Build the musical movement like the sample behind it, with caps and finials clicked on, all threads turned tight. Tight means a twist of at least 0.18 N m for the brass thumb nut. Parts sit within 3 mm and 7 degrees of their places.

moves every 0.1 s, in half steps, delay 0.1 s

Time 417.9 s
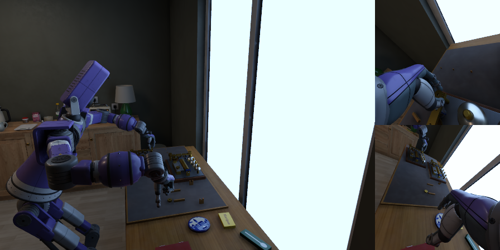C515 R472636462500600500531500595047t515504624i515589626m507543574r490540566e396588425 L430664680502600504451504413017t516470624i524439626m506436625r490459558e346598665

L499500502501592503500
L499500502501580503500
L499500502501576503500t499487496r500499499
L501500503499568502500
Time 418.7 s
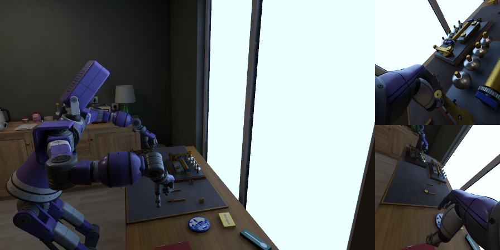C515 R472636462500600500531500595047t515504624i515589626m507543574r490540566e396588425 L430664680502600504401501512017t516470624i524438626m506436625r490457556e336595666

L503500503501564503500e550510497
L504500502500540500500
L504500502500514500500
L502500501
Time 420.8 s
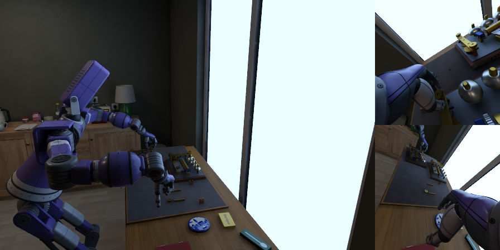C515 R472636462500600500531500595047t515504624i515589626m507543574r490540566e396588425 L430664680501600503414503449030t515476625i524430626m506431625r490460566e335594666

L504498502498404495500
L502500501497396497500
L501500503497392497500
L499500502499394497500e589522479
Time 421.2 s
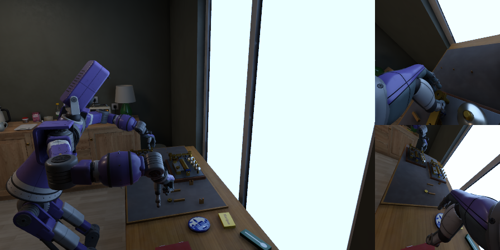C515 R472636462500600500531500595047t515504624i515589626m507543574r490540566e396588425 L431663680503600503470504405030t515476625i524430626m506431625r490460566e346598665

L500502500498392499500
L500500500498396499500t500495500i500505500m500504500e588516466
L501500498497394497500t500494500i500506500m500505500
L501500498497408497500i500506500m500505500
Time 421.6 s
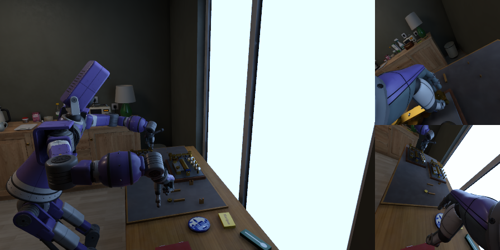C515 R473636462501600500531500595047t515504624i515589626m507543574r490540566e396588425 L431663681503600504547502412026t515474625i524433626m506432625r490460566e365603659

L499502497498448499500t500500499i500505500m500505500
L498500499499486502500t500497499i500502499m500502499
L498500499499504502500t501491497i499504498m500504498r500500498
L501500498500508500500t501485496i499505498m500505497r500500497
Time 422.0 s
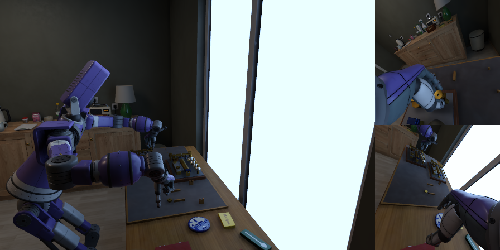C515 R472636462500600500531500595047t515504624i515589626m507543574r490540566e396588425 L430663681502600503573501432020t515472624i524437625m506436625r490460566e374605654

L500500500502514501500t501488497i499504499m500504499
L500500500502530501500t500491498m500503499r500500497
L499500502501562503500r500500497e450484528
L499500502501590503500t500492498
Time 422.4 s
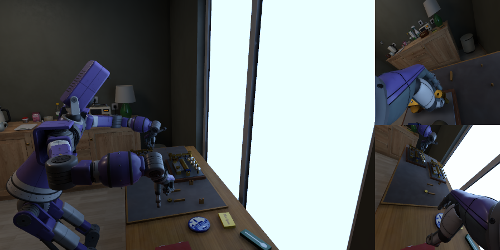C515 R473636462500600500531500595047t515504624i515589626m507543574r490540566e396588425 L431664680502600504559502419018t516470624i523436625m506436625r490460562e372605655

L499500502503602503500t500490497m500504498r500500497
L500500500503606503500t501488497i499505498m500505498
L500500500500604504500t501487496i499506498r500499497
L499500502500606504500e414468520
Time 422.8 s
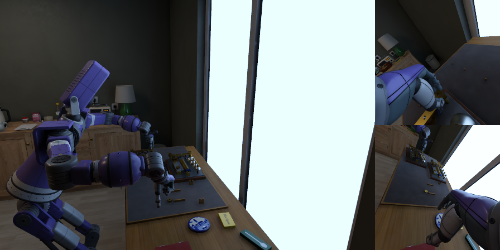C515 R472636462500600500531500595047t515504624i515589626m507543574r490540566e396588425 L430664680502600504487504401018t515470624i523437625m506436625r490460559e355601663

L499500502503608503500r500499498
L499498502502602501500r500499499
L500500500501590503500r500499499
L502500501501582503500
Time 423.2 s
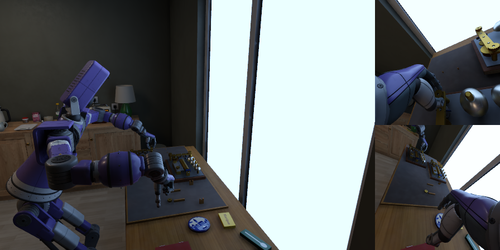C515 R472636462500600500531500595047t515504624i515589626m507543574r490540566e396588425 L430664680501600504421503438018t516469624i523437625m506436625r490458557e339595666

L502500501501574503500t500488497m500506498r500499499
L501500503500568500500
L501500503502566501500
L501500503502564501500
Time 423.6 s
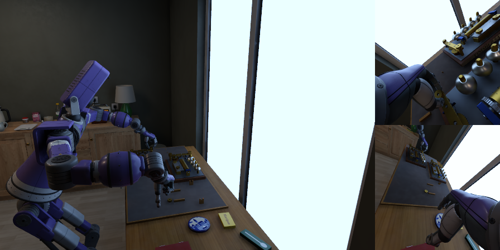C515 R472636462500600500531500595047t515504624i515589626m507543574r490540566e396588425 L430664680502600503401502488018t516470624i523437625m506437625r490457556e335594666

L502500501501568503500
L502500501501570503500
L502500501501564503500
L503500499502538501500
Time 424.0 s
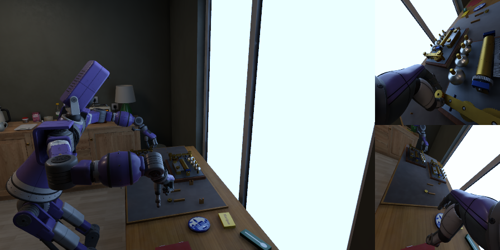C515 R472636462500600500531500595047t515504624i515589626m507543574r490540566e396588425 L430664681502600504407500538018t517470624i523437625m506437625r490457556e341597665

Lt498487496m500504498
hold
hold
Lt499491498i500504499m500503499
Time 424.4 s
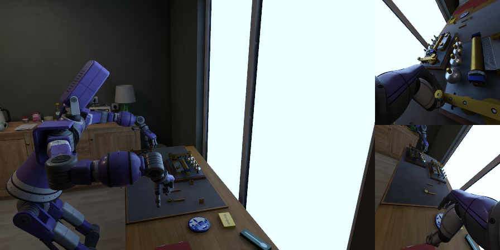C515 R472636462500600500531500595047t515504624i515589626m507543574r490540566e396588425 L430664680502600504412500547018t516470624i523437625m507437624r490457556e344598665

L502500501500498500500t500498500i500501500m500501500
L502500501500496500500t500501500i500499500m500499500
L500500500499494502500t500501500i500498500m500498500
L501500498499488502500t500501500i500498500m500497500
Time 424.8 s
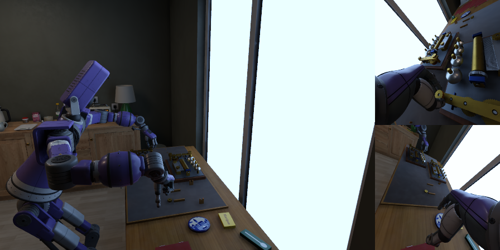C515 R472636462500600500531500595047t515504624i515589626m507543574r490540566e396588425 L430664681503600504411500545021t517472625i524436625m507436625r490457556e344598665

L501500498500480500500t500502500i500497500m500497500e486486502
L500500500500460500500t500503499m500497500
L497500501499442497500
L498502499499438497500i500499500r500501503
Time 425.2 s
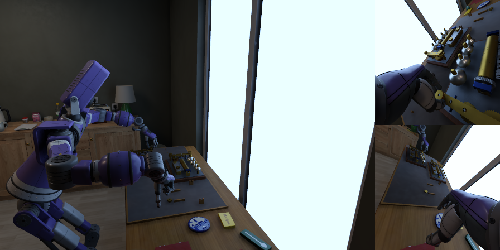C515 R472636462500600500531500595047t515504624i515589626m507543574r490540566e396588425 L431664681501600504403500523027t516475624i524433625m507433625r490457556e341595665

L501500498497438497500t499501500i500498500m500499500r500501505
L501500498497436497500r500501505
L500500500499434497500r500501506
L500500500499430497500r500501505
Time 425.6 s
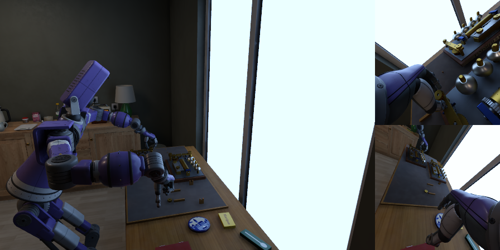C515 R472636462500600500531500595047t515504624i515589626m507543574r490540566e396588425 L430664680501600504403502476030t516476624i524431625m507432625r490459561e335594666

L502500501497422497500m500499500r500501504
L502500501498412495500
L502498501500404496500r500500501
L501500503499396497500r500500501
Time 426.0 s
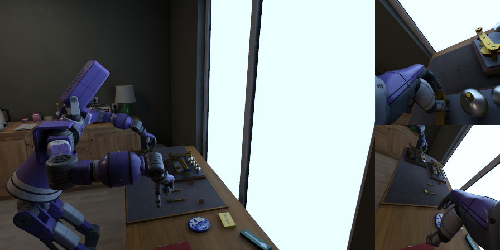C515 R472636462500600500531500595047t515504624i515589626m507543574r490540566e396588425 L430664680502600503434504425030t516476624i524431625m507431625r490460565e338595666

L502500501499394497500
L500500500499392497500
L500500500497394497500e591516474
L500502500497396497500t499498500i500502500m500502500
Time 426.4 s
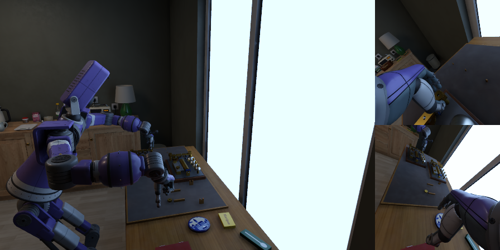C515 R473636462500600500531500595047t515504624i515589626m507543574r490540566e396588425 L430664681503600504507503400030t516476624i524431625m507431625r490460566e355601662

L500500500497394497500t499492500i500504500m500504500
L499502497496406498500t500496500e578512461
L499502497497446501500t500496500i500504500m500504500
Lt500502500i500504500m500504500
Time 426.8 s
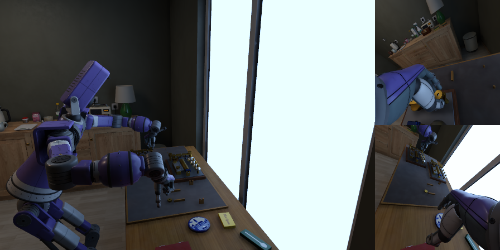C515 R473636462500600500531500595047t515504624i515589626m507543574r490540566e396588425 L431664680503600503571501430022t515472624i524435625m507434625r490460566e372604655

L500500500500502500500i500504500m500499500
L500500500500506500500t501496499i499500500m499500500
L500500500502514501500t501490498i499502499m499503499r500500497
L500500500502528501500t501490498i499503499
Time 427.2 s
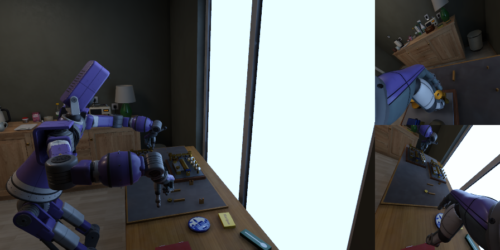C515 R472636462500600500531500595047t515504624i515589626m507543574r490540566e396588425 L430664680502600503571501430021t515472624i523436625m506435625r490460566e374604654

L500500500501560503500t500496499i500502499m500502499r500500497
L499500502501588503500t500495499i500503499r500500497
L499500502503600503500t500494499i500504499m500503499r500500497
L500500500503606503500t500492498e412474532
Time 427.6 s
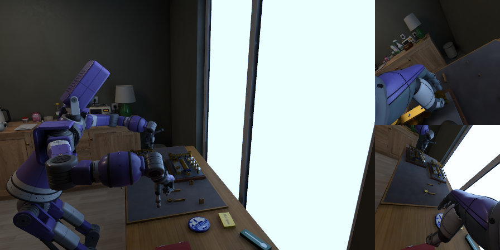C515 R472636462500600500531500595047t515504624i515589626m507543574r490540566e396588425 L431664680502600504528503404019t516471624i523437625m506436625r490460562e365603659

L500500500502606505500t500490497m500504499r500500497
L499500502500604504500t500488497i499504499
L499500502501604503500m500505498r500499497
L499500502501602503500t499489497
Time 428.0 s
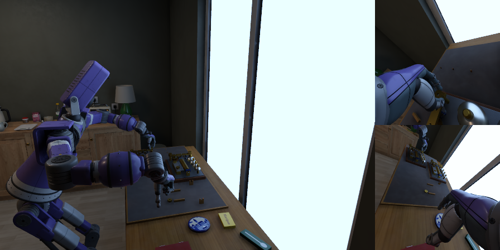C515 R472636462500600500531500595047t515504624i515589626m507543574r490540566e396588425 L430664680501600504451504413018t516470624i524437625m506436625r490460558e346598665

L499500502501592503500
L499500502499580502500i499505498r500499499
L501500503499574502500
L501500503502568501500
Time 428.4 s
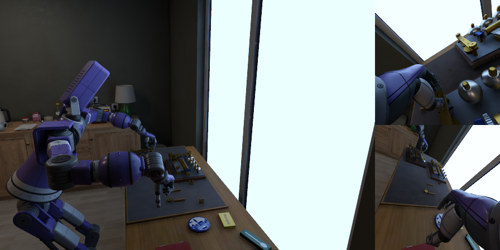C515 R472636462500600500531500595047t515504624i515589626m507543574r490540566e396588425 L430664680501600504407502463018t516469624i523437625m506436625r490458557e335595666

L501500503502564501500t499489497r500499499
L501500503501564503500
L501500503501566503500e527504499
L503500503499572502500
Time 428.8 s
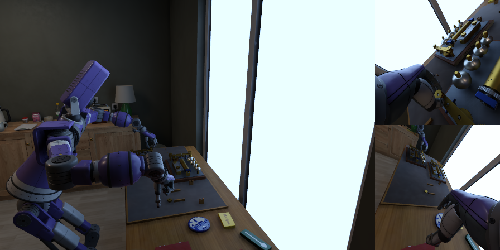C515 R472636462500600500531500595047t515504624i515589626m507543574r490540566e396588425 L430664680501600504401501511018t515469624i523437625m506436625r490457556e336595666

L503500503499566502500
L504500502500540500500
hold
L502500501500502500500t497489496
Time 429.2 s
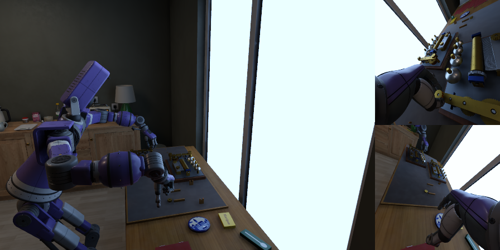C515 R472636462500600500531500595047t515504624i515589626m507543574r490540566e396588425 L430664680502600504412500547018t516470624i523437624m506437624r490457556e344597665

hold
hold
Lt498492498i500503499m500503499
L504500502499496502500t500498500i500501500m500501500
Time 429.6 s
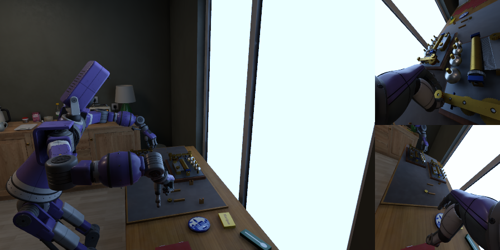C515 R472636462500600500531500595047t515504624i515589626m507543574r490540566e396588425 L430664680502600504412500548018t516470624i523437624m506437624r490457556e344597665

Lt500501500i500499500m500499500
L502500501500494500500t500501500i500498500m500498500
L502500501498486499500t500501500i500498500m500497500
L500500500498478499500t500502500i500497500m500497500
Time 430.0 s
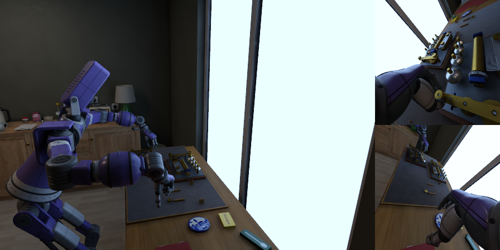C515 R472636462500600500531500595047t515504624i515589626m507543574r490540566e396588425 L430664681502600504410500544022t516472624i524436625m506435625r490457556e344597665

L500500500500460500500i500498500
L500500500500444500500i500499500
L500500500499436497500t499501500i500499500m500499500r500502504
L499500497497436497500t499501500i500498500m500498500r500503506
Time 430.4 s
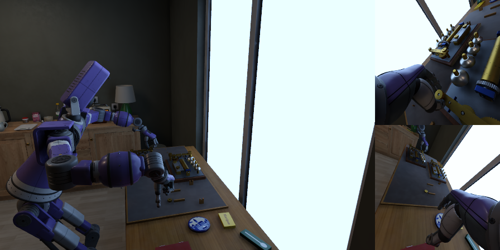C515 R472636462500600500531500595047t515504624i515589626m507543574r490540566e396588425 L430664681501600504401500512026t516474624i524433625m506433625r490457556e338595666

L499500497497436497500i500498501r500503507
L500500500499436497500m501499501r500501506
L502500501499430497500r500500504
L502500501500420496500t500501500r500499503
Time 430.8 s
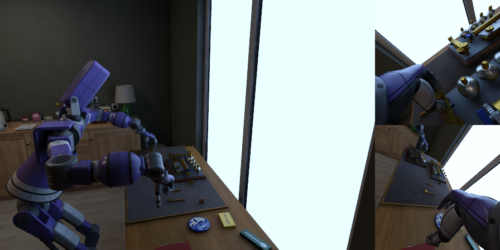C515 R472636462500600500531500595047t515504624i515589626m507543574r490540566e396588425 L430664680501600503407502464028t515475624i524431625m506431625r490460564e335594666

L502498501500412496500
L502498501498404495500i500499500r500500501
L502500501498396495500
L501500503499394497500e586522485
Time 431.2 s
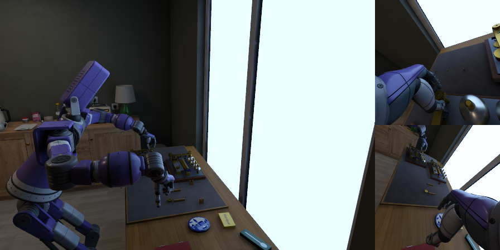C515 R472636462500600500531500595047t515504624i515589626m507543574r490540566e396588425 L430664680503600503450504413029t515475624i524431626m507431626r490460566e341597665

L502500501499394497500
L500500500497394497500e594516473
L498502499496394498500t500498501i500504500m500504500
L500500500496394498500t500496501i500506500m500506500
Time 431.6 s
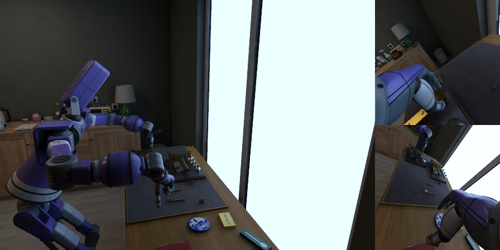C515 R472636462500600500531500595047t515504624i515589626m507543574r490540566e396588425 L430664681503600504527503404030t515475624i524430626m507431626r490460566e359601661

L499502497496404498500
L499502497500444500500t500494500i500506500m500505500
Lt500496499i500502500m500502499
L500500500500502500500t501491498i499503499m499505498r500500498
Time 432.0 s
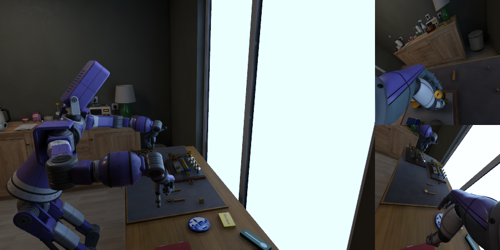C515 R473636462500600500531500595047t515504624i515589626m507543574r490540566e396588425 L430664681502600504573501432020t515472625i524437626m507436626r490460566e374605654

L500500500500508500500t501489496i499504498m499505497r500500497
L500500500500512500500t501490497
L500500500499526502500t501489497i500506499m500507498r500500497
L500500500501560503500r500500497e455484526
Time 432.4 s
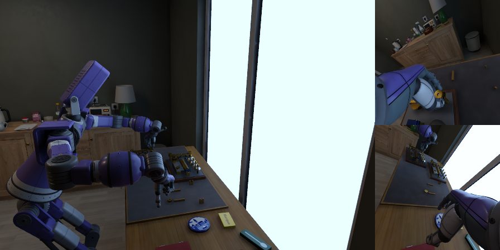C515 R473636462500600500531500595047t515504624i515589626m507543574r490540566e396588425 L430664680502600504568501426019t515470624i523437625m506436625r490460563e373605654

L500500500503590503500t500489497
L500500500503602503500i499505498r500500497
L500500500501604503500t500487496i499506498m500507497
L500500500500604504500t500485496m500508497r500499497
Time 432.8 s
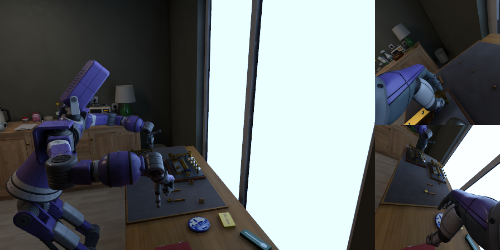C515 R472636462500600500531500595047t515504624i515589626m507543574r490540566e396588425 L430664680502600504508504400018t516470624i524438625m506437626r490460560e360602661

L500500500500606504500
L500500500501606503500r500499498
L500500500501602503500t499485496i498507498r500499499
L500500500501592503500
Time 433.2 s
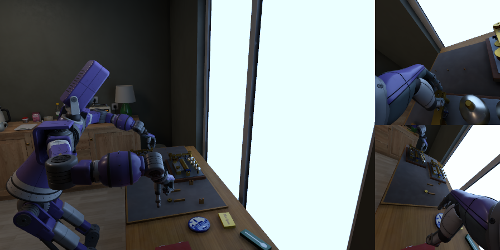C515 R472636462500600500531500595047t515504624i515589626m507543574r490540566e396588425 L430664680501600504434504425017t516470624i524438625m506437626r490459557e342597665

L500500500499580502500r500499499
L499500502499572502500
L501500503502570501500
L501500503502564501500e506494501
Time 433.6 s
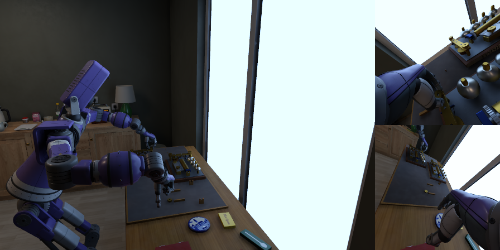C515 R472636462500600500531500595047t515504624i515589626m507543574r490540566e396588425 L430664680501600503403502475017t515470624i524438625m506437626r490458556e335595666

L501500503501564503500
L501500503503568503500
L501500503501572503500
L502500501501566503500
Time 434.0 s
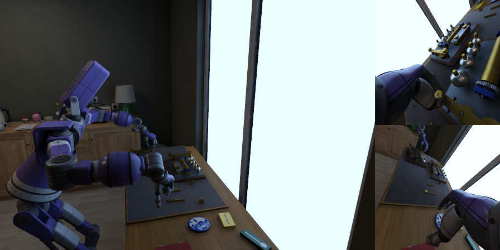C515 R472636462500600500531500595047t515504624i515589626m507543574r490540566e396588425 L430664680502600504403501524017t516470625i524438625m506438626r490458556e338595666

L502500501500540500500
L500500500500514500500
hold
hold
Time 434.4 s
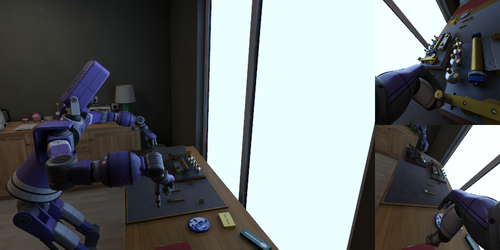C515 R472636462500600500531500595047t515504624i515589626m507543574r490540566e396588425 L430664680503600504412501547017t516470625i524438625m506438626r490458556e344597665

Lt498489497i499505498m500505498
L502500501500498500500t499497499i500501499m500501499
L502500501500496500500t500501500i500499500m500499500
L500500500500494500500t500501500i500498500m500498500
L500500500500488500500t500501500i500498500m500498500
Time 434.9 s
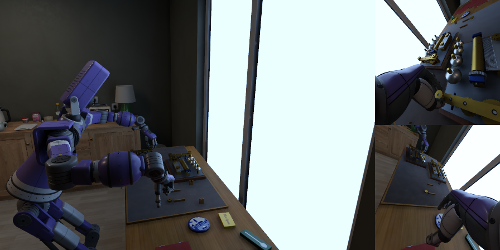C515 R472636462500600500531500595047t515504624i515589626m507543574r490540566e396588425 L430664680502600504411500546020t516472625i524437625m506437626r490458556e344597665

L500500500500480500500t500502500i500498500m500497500
L500500500500462500500t499505500i500495500m500494500r500501502
L500502500498444499500r500501505
L498502499499436497500t499502499r500502507
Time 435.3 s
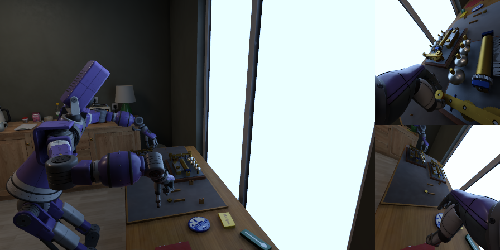C515 R472636462500600500531500595047t515504624i515589626m507543574r490540566e396588425 L430664681502600504404500529026t516475625i524434625m506434626r490458556e340596665

L499500497499434497500r500502506
L501498498497436497500t499499499r500501505
L500500500497436497500t500499500
L500502500499430497500
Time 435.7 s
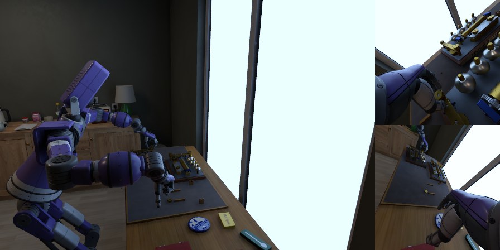C515 R472636462500600500531500595047t515504624i515589626m507543574r490540566e396588425 L430664680501600504402502482031t515476624i524431625m506430626r490460564e335594666

L502500501499422497500r500500501
L502498501500412496500
L501498503500402496500
L501500503498398495500
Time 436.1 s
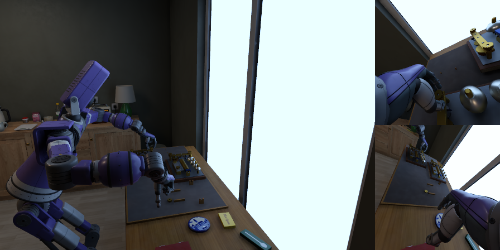C515 R472636462500600500531500595047t515504624i515589626m507543574r490540566e396588425 L430664680502600503428504431030t515476624i524431625m506430626r490460566e339596665

L502500501497394497500e584522486
L500502500499392497500
L500500500499394497500e594516473
L498502499496394498500t500498500i500503500m500504499
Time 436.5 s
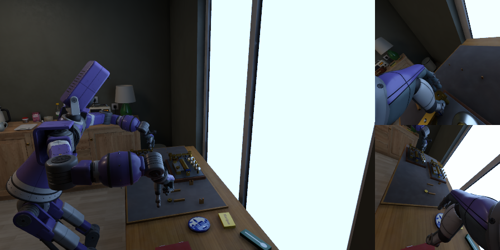C515 R472636462500600500531500595047t515504624i515589626m507543574r490540566e396588425 L431664681503600504498504400030t515476624i524431625m506430626r490460566e355601663

L500500500496394498500t500496500i500504500m500506499
L499502497496406498500i500504500m500506500
L500502496498444499500t499496500i500505500m500505500
Lt500496500i500504500m500504500
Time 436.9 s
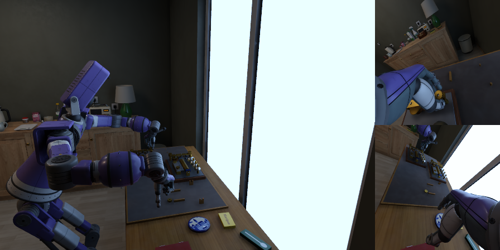C515 R473636462500600500531500595047t515504624i515589626m507543574r490540566e396588425 L430664681503600504568501426023t515473624i524435625m506435625r490460566e372605655

L500500500500502500500t500499500i500504500m500500499
L500500500500508500500t500493498i499503499m500504498r500500499
L500500500499514502500t501485496i499506498m499508497r500500497e492490507
L500500500501526503500
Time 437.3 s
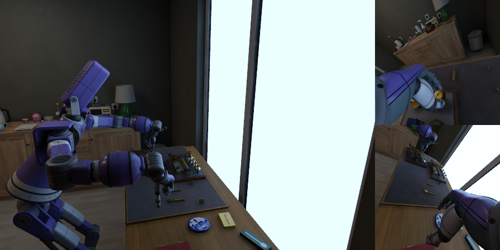C515 R472636462500600500531500595047t515504624i515589626m507543574r490540566e396588425 L430664681503600504572501430020t515472624i524437626m507436625r490460566e374605654

L500500500501560503500t501486496i499507498m499508497r500500497
L500500500501590503500m500508497r500500497
L499500502503602503500t500485496m500509497
L499500502503606503500t500483495i498508498m500509497r500500497e412474532
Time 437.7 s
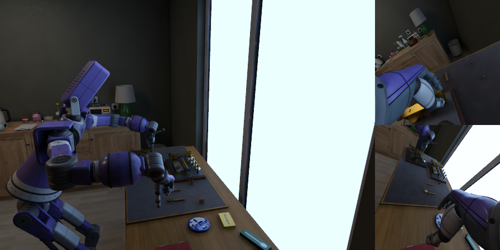C515 R472636462500600500531500595047t515504624i515589626m507543574r490540566e396588425 L431664680502600503537503407017t516470624i524438625m506437625r490460562e365603659

L500500500501604503500t500481493i498508497m500510496r500499497
L500500500501604503500t500479493i498509497
L500500500503606503500r500499498
L499500502501602503500t499480493r500499498
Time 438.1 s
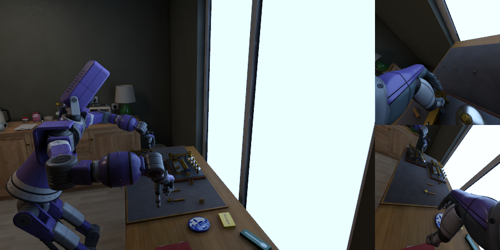C515 R472636462500600500531500595047t515504624i515589626m507543574r490540566e396588425 L430664680502600504459504409017t517470624i523438625m506438625r490459558e346598665

L499500502501590503500
L500500500501580503500
L502500501499574502500r499499499
L501500503499570502500
